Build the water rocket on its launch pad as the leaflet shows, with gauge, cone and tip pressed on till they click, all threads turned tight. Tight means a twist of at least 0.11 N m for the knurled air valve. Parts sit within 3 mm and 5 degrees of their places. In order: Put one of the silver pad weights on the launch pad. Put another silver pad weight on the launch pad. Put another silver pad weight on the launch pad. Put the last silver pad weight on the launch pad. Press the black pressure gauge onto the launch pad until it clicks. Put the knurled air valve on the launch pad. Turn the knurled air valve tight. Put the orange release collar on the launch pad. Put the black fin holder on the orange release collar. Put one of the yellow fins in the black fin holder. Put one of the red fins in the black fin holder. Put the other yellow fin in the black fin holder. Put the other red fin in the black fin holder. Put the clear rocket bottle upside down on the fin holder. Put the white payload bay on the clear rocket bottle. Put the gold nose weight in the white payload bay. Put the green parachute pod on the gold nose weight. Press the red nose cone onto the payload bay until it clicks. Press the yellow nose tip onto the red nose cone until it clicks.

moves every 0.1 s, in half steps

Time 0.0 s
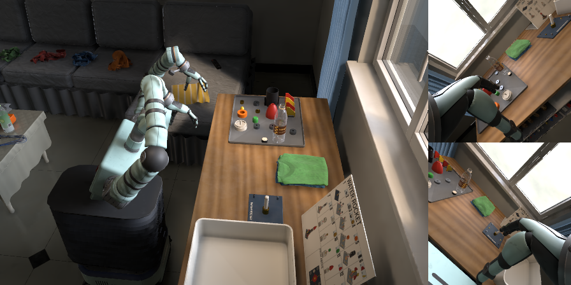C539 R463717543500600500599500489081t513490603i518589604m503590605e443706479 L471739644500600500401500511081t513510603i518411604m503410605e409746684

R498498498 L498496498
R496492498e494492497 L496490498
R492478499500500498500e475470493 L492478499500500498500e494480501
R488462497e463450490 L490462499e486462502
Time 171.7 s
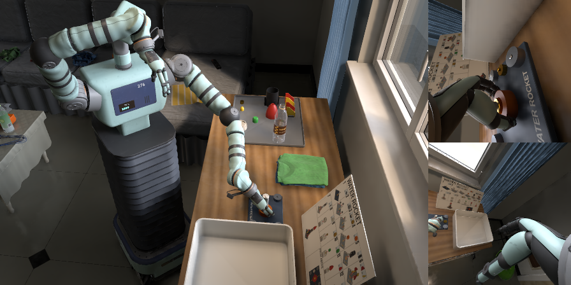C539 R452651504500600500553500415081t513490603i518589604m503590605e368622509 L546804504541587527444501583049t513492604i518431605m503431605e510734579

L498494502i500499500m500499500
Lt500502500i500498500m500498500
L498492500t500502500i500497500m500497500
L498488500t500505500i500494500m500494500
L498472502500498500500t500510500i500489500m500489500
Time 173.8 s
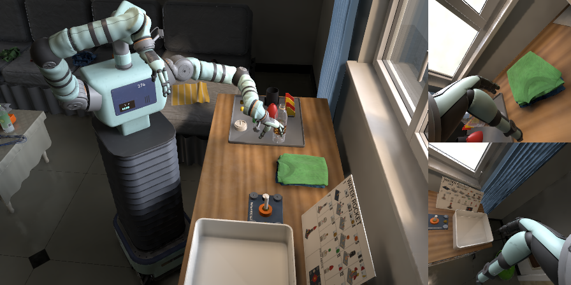C539 R452651504500600500553500415081t513490603i518589604m503590605e367623509 L558758577497599515402500480081t513510603i518412604m503412605e524716640

L515486619494472498500e472452592
L515488619494474498500e463458586
L515490619496474498500e453478583
L515492621496476498500e445498576
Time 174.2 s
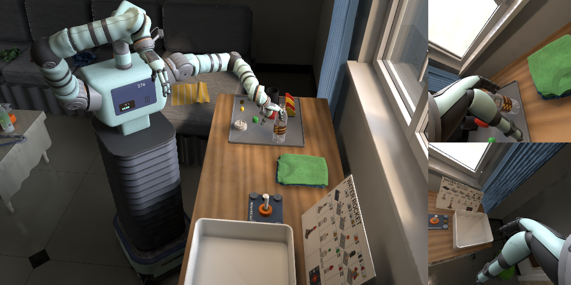C539 R452651504500600500553500415081t513490603i518589604m503590605e367623509 L562756602496600509408499462081t513510603i518412604m503412605e516708660

L515494621498478496500e438508572
L515496621498480496500e436518562
L515498621498482498500
L515500621498482498500
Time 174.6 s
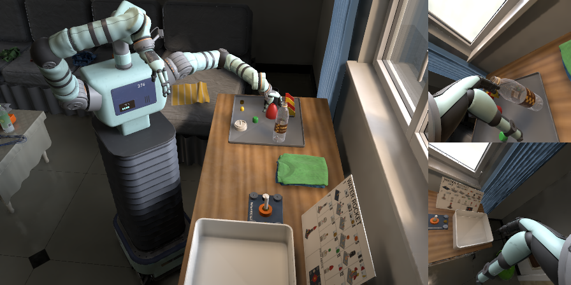C539 R452651504500600500553500415081t513490603i518589604m503590605e368623509 L566756628496600505414499449081t513510603i518412604m503412605e502712674

L516502623498484496500
L516502623500486496500
L515504621500486496500
L515506619498488496500
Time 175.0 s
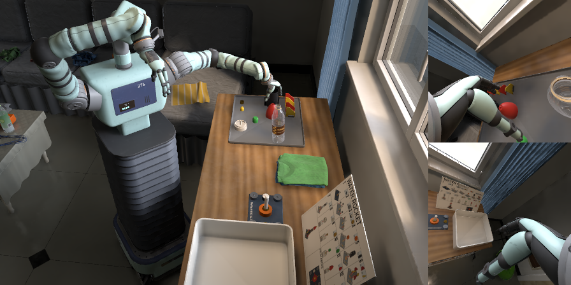C539 R452651504500600500553500415081t513490603i518589604m503590605e368623509 L570756654497600502420499440081t513510603i518412604m503412605e490715681

L513508621500490498500
L513512621500490498500
L513516621500492496500
L515520619500492496500
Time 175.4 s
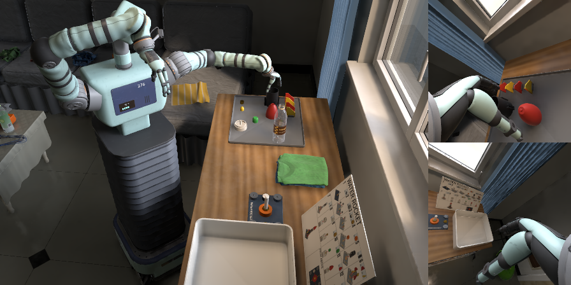C539 R452651504500600500553500415081t513490603i518589604m503590605e368623509 L574759677498600500424499435081t513510603i518412604m503412605e484716683

L513524617
L513532613502494498500
L513544607
L509556588502496498500
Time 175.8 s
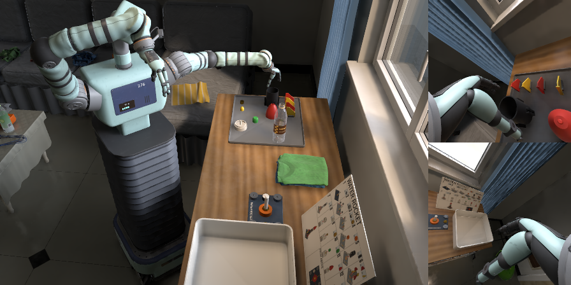C539 R452651504500600500553500415081t513490603i518589604m503590605e367623509 L578767705499600499427499432081t513510603i518412604m503412605e487718681

L504560564
L500550536
L497538516502500498500
L496520506
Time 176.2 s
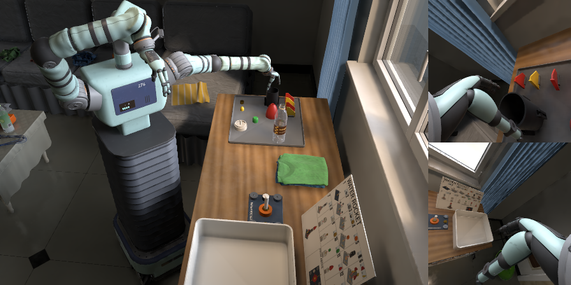C539 R452651504500600500553500415081t513490603i518589604m503590605e367623509 L580779714499600500427499431081t513510603i518412604m503412605e492721677

hold
hold
hold
L498508498
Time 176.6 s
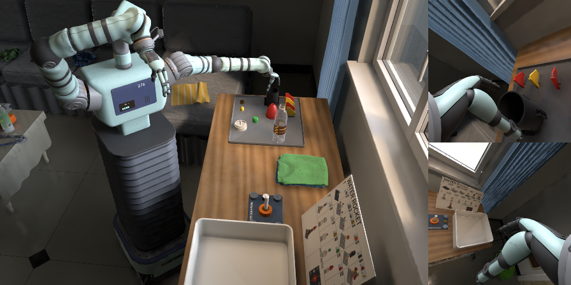C539 R452651504500600500553500415081t513490603i518589604m503590605e367623509 L579780714500600500427500431081t513510603i518412604m503412605e492722677

L500518498
L500522498
L498520498
L498514498
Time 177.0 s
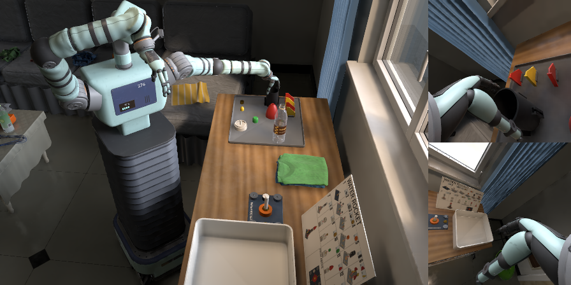C539 R452651504500600500553500415081t513490603i518589604m503590605e367623509 L580785713500600500427500431081t513510603i518412604m503412605e494724674

L498508500
hold
hold
L498496498
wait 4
L496496498
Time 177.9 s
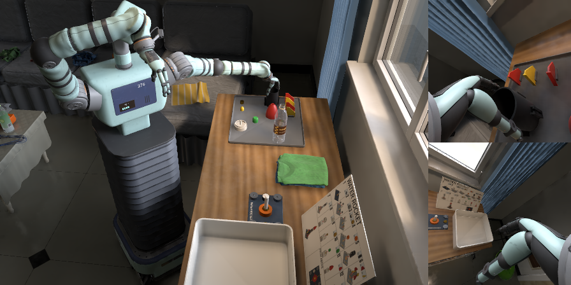C539 R452651504500600500553500415081t513490603i518589604m503590605e367623509 L580786714500600500427500431081t513510603i518412604m503412605e495725673

hold
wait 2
Lt500495501i500507501m500505500
Lt500489501i500513501m500511500
Lt500488501m500512500
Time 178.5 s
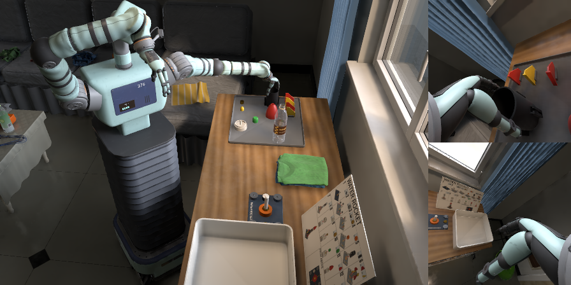C539 R452651504500600500553500415081t513490603i518589604m503590605e367623509 L580786713500600500427500431074t513505605i518419606m503417605e494725674

Lt500496501i500501500m501500500
Lt500492501i500503501m500499500
Lt501483501i500509501m500501500
Lt501480500i499513501m500505500
Li499514501m500505500
Lt501482499i499516500m500506500
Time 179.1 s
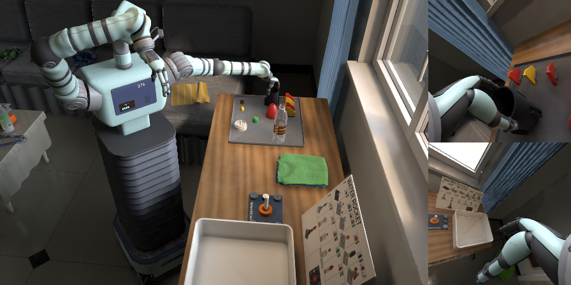C539 R452651504500600500553500415081t513490603i518589604m503590605e367623509 L580786713500600500427500431064t513498605i518422606m503421606e494725674

hold
hold
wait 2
L506472496
L519444491
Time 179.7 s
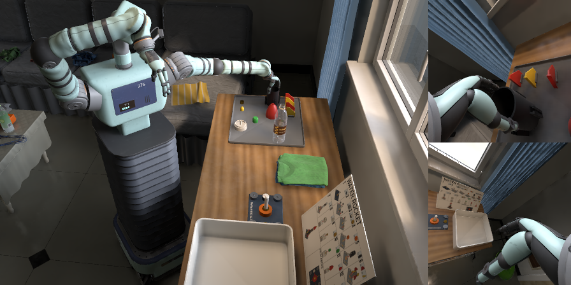C539 R452651504500600500553500415081t513490603i518589604m503590605e367623509 L581783713500600500427500431064t513499605i518423606m503422606e495724674

L539422480500502500500
L554408465500506500500
L557404446500512500500
L552410433500516500500
